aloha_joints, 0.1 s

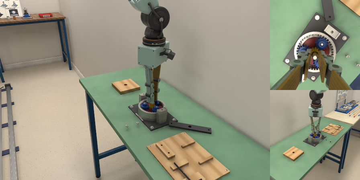R joints 16 44 97 0 38 -126, 815 -228 92, 1 -1 -100, -94 -34 -1, 20. Torso joints 155. Base. Camera 256 -854 575, 52 71 -47, 80 -59 0
[0.282, 0.769, 1.696, -0.003, 0.665, -2.195, 0.12, 0.155, 0.000, 0.000, 0.000]

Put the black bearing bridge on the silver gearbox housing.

[0.285, 0.751, 1.686, -0.003, 0.693, -2.208, 0.14, 0.155, 0.000, 0.000, 0.000]
